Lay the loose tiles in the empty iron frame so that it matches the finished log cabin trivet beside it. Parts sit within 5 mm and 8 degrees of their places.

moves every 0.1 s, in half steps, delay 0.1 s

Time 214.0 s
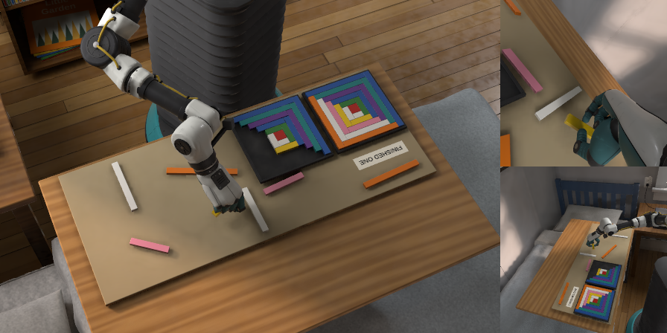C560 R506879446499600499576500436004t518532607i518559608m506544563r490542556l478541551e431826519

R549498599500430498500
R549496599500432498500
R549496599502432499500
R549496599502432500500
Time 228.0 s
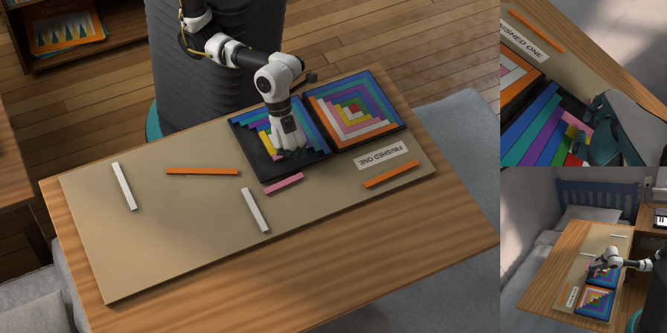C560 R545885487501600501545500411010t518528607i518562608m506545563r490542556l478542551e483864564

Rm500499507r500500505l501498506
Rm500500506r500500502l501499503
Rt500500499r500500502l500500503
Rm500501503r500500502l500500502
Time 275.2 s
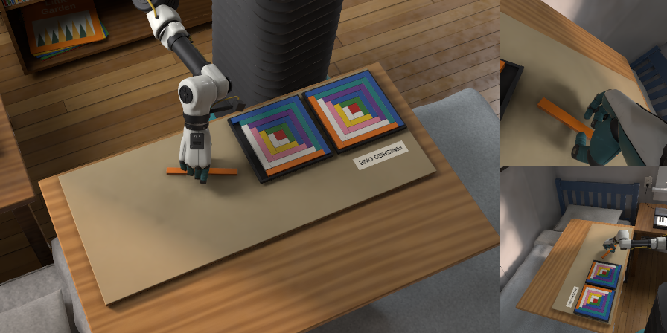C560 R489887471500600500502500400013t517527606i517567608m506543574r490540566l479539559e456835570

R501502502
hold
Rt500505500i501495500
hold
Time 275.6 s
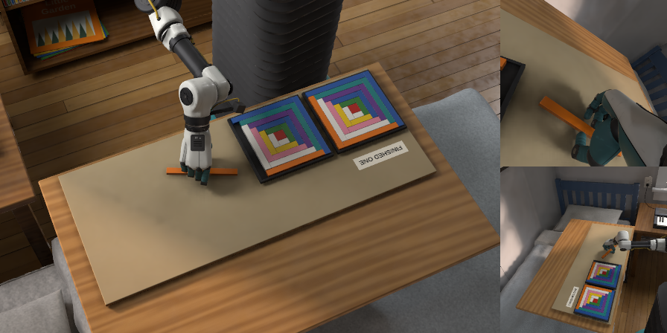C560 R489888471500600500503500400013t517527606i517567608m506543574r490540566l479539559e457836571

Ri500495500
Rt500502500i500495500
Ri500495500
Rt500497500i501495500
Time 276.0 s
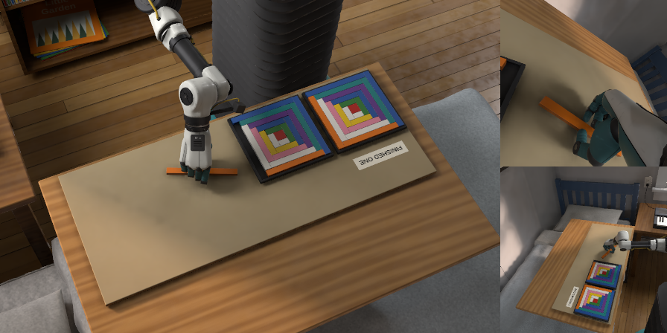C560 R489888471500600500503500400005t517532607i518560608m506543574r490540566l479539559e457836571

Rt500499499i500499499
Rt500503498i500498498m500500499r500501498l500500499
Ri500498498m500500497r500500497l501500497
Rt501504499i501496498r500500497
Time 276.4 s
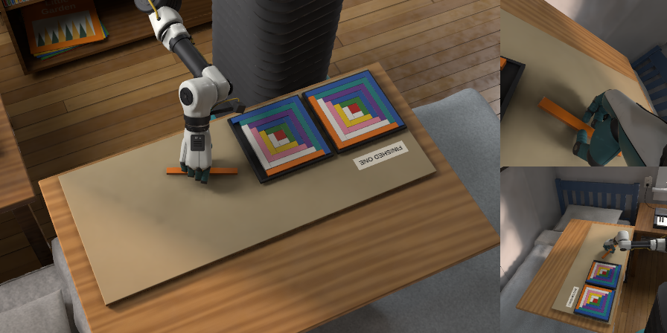C560 R489888471500600500503500400005t517532606i518559608m506543573r490540565l478539559e457836571

Ri501494498m500500497r500500497l501500497
R500498500t500504498i501493497m500500497r500500497
Rt500505498m500500497r500500497l500500498
R500496500t500505497m500500497r500500497l500500498
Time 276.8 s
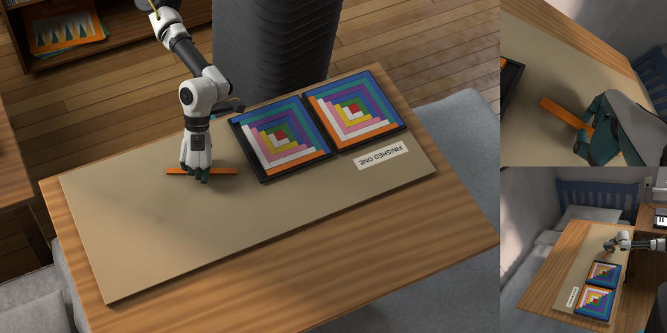C560 R489888471500600500503500400004t518532607i518559608m506543569r490540561l479539555e457836571

R501488502
R503478503500502500500m500500497r500501498l500501498
R507464504500506500500
R513454507500512500500
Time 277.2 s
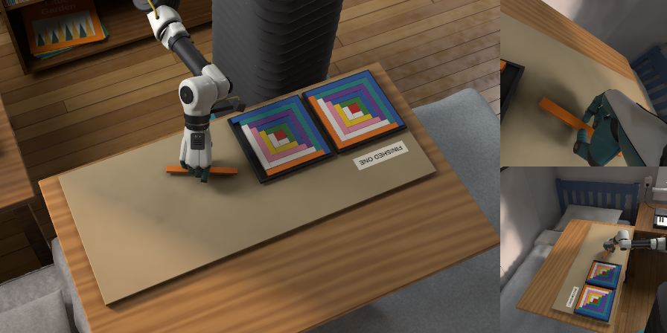C560 R489886471500600500502500400004t518532607i518559608m506543565r490540558l479540553e456835570

R522450512500524500500m500501498r500501498l500501499
R531454518500534500500
R542468521500546500500
R549484525500554502500m500501499r499502499l500501499
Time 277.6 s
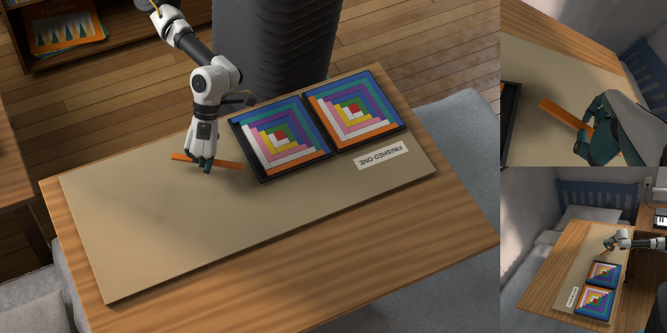C560 R493878474500600500485500401004t518532607i518559608m506544563r490541556l478541552e456835569

R553496526500558502500
R555498528500558500500
R555498528502558500500
R553498528502558500500
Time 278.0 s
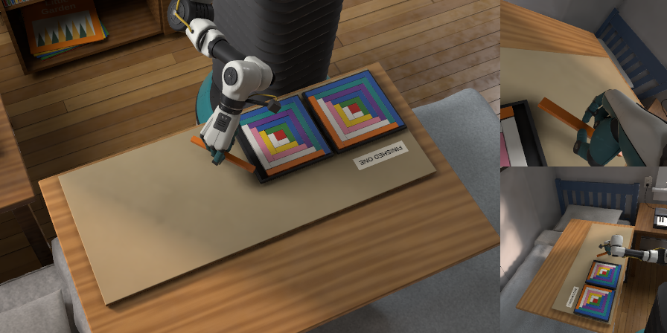C560 R503877478500600500449500414005t518532607i518559608m506545562r490543556l478542551e477849570

R553498528501558502500
R551498527500558502500
R549500527500552500500
R540504522500544500500
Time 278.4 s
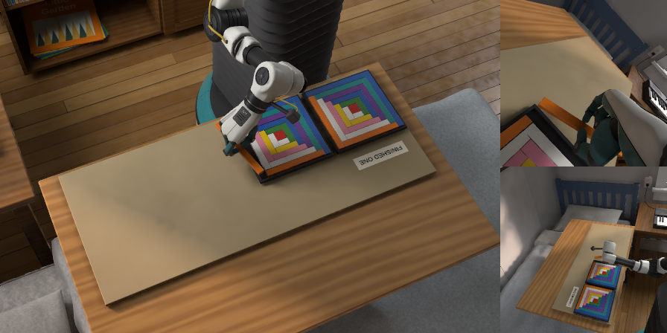C560 R512877483500600500420500440005t518532607i518559608m506545562r490543556l478542551e500855569

R529506516502532500500
R520504511502522500500
hold
hold
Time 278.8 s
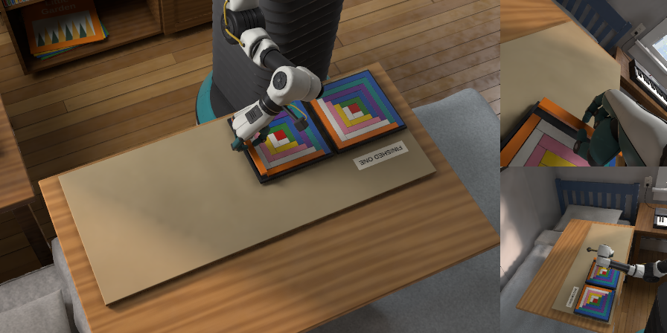C560 R518879486500600501410500457005t518532607i518559608m506545562r490543556l478542551e512855568

hold
R499510504496500499500
R499522506492500498500
R500526506
R501518504
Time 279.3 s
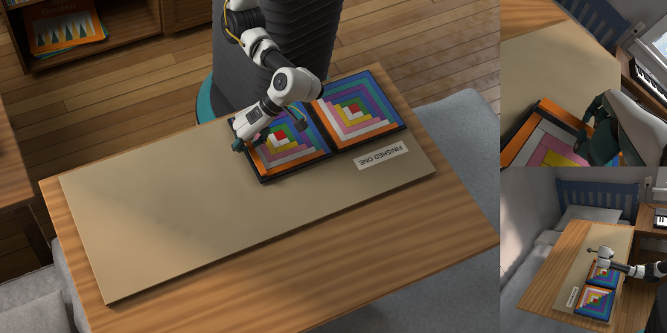C560 R518881486501600499410500457005t518532607i518559608m506545562r490543556l478542551e512856570

R501510502
hold
R503498503
R505496505
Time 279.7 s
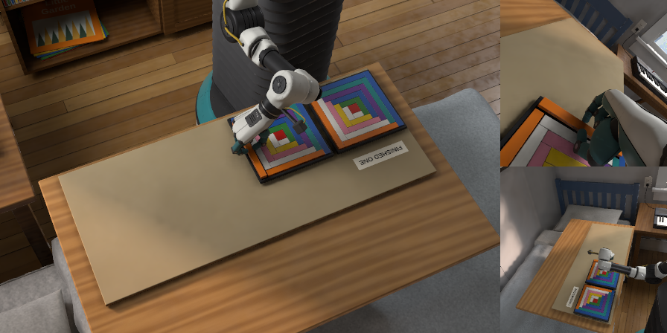C560 R518884486501600497410500457005t518532607i518559608m506545562r490543556l478542551e511856571

R504496507
R503496505
R501500504
R501504502t500504498i501494497
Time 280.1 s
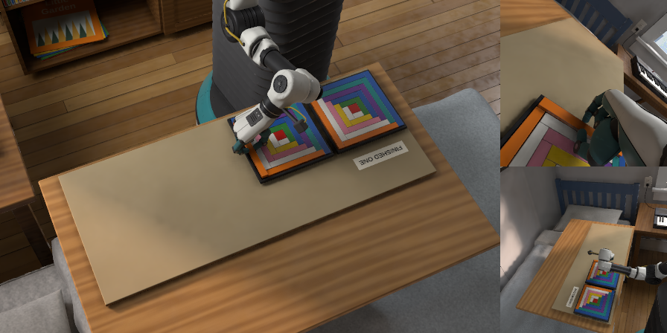C560 R518884487501600497410500457005t518532607i518559608m506545562r490543556l478542551e512857572

Rt500501499i500498499
Rt500499500i500501500
Rt500496501i500503500
Rt500494501i499506500
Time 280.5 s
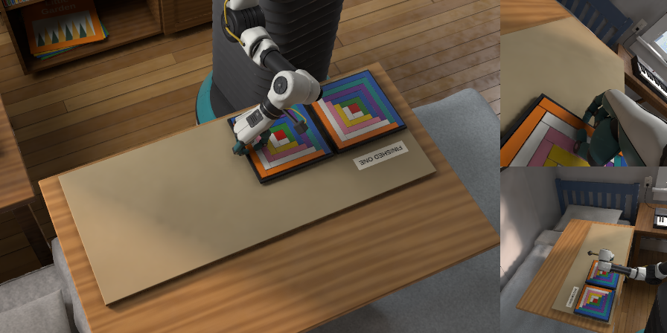C560 R519885487501600498410500457005t518532607i518559608m506545562r490543556l478542551e512857572

Rt500496500i499507500m500499505r500498504l501498503
R500498502m500498507r500499504l500499503
Rt500500499i500502499m500499508r500498507l501498505
Rm500500506r500500504l500499503
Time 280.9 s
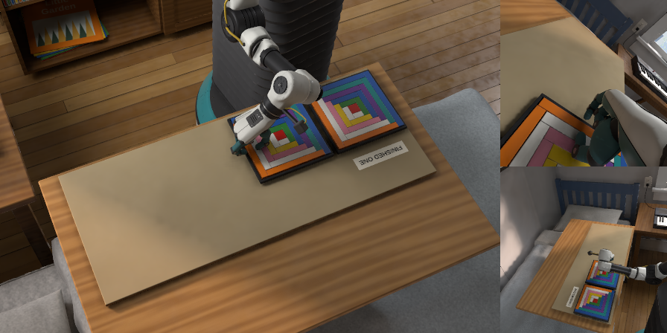C560 R519885487501600497410500457013t518527607i517567608m506544567r490542559l478541553e512857572

Rm500500504r500500503
Rm500500503r500500502l500500502
Rr500500502
Rr500500502l501500502
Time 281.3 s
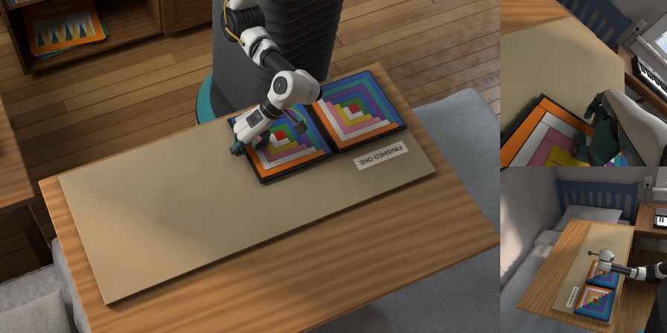C560 R518886487501600497410500457013t518527606i517567607m506543574r490541564l478540557e512857572

hold
R501490502r500499501l501500501
R501480502l500500501
R501462496t499490501i499510500
R497442489t498489501
R493428478t498492500
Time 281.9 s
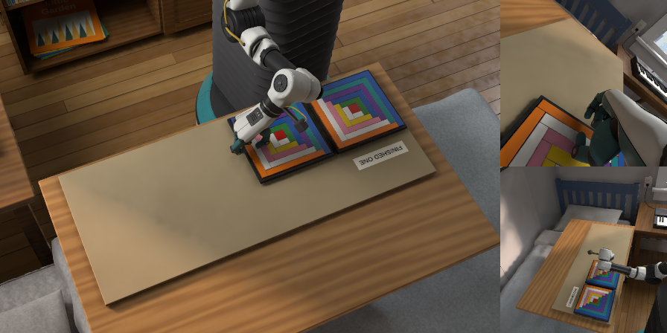C560 R519883486501600497410500457017t517525607i517570607m506543574r490540566l478539559e512856571

R490422465t499498499
R489424454
R488430450
R486440449
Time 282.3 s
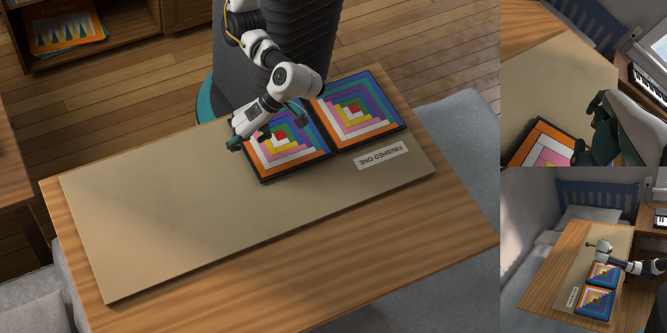C560 R517869480501600497410500457028t516517606i516577607m506543574r490540566l478540559e512851562

R488450451
R489460460
R493472471
R496484484498500500500
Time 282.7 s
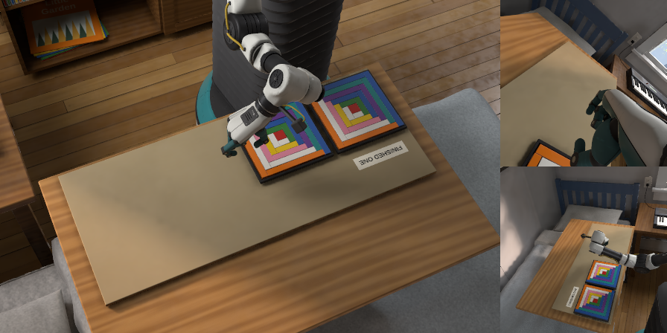C560 R514860470501600498410500457028t516517606i516577607m506543574r490540566l478540559e514843553

hold
R500494500
hold
hold
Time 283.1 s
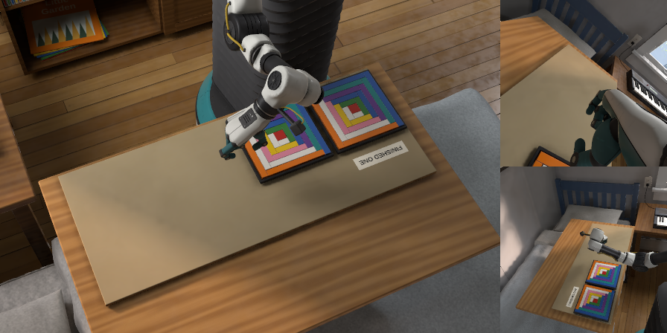C560 R514858468501600497410500457028t516517606i516577607m506543574r490540566l478540559e514842551

hold
hold
hold
hold
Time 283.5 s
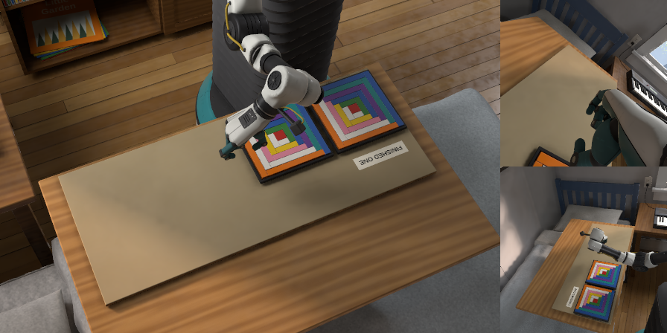C560 R514858468501600497410500457028t516517606i516577607m506543574r490540566l478540559e514842551

hold
hold
hold
hold
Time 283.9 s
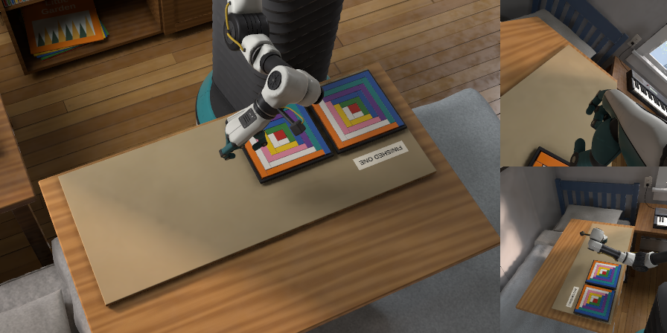C560 R514858468501600497410500457028t516517606i516577607m506543574r490540566l478540559e514842551

done
